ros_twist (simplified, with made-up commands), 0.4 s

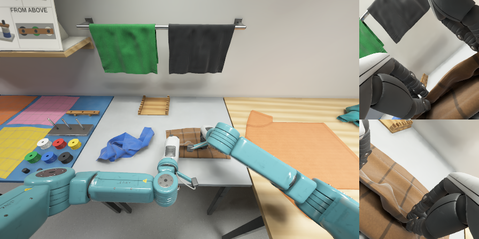R 520 -101 800, 3 1 -100, 100 -2 3, 0, tips 15 39 125, 22 50 126, 4 49 125. L 517 21 801, 62 -1 -79, -79 0 -62, 0, tips 14 -41 124, 21 -54 126, 4 -53 124. Base. Head 0 45. Camera 180 0 1290, 71 0 -71, 0 -100 0

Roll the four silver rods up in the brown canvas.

right_twist: {linear: {x: -0.005, y: 0.000, z: -0.001}, angular: {x: 0.00, y: 0.00, z: 0.00}}
right_gripper: {position: 0.000}
right_thumb: {thumb_x: 0.000, thumb_y: 0.000, thumb_z: 0.000}
right_index: {index_x: 0.000, index_y: 0.000, index_z: 0.000}
right_middle: {middle_x: 0.000, middle_y: 0.000, middle_z: 0.000}
left_twist: {linear: {x: -0.004, y: 0.000, z: -0.003}, angular: {x: 0.00, y: 0.00, z: 0.00}}
left_gripper: {position: 0.000}
left_thumb: {thumb_x: 0.000, thumb_y: 0.000, thumb_z: 0.000}
left_index: {index_x: 0.000, index_y: 0.000, index_z: 0.000}
left_middle: {middle_x: 0.000, middle_y: 0.000, middle_z: 0.000}
cmd_vel: {linear: {x: 0.000, y: 0.000}, angular: {z: 0.000}}
head: {pan: 0.00, tilt: 0.00}
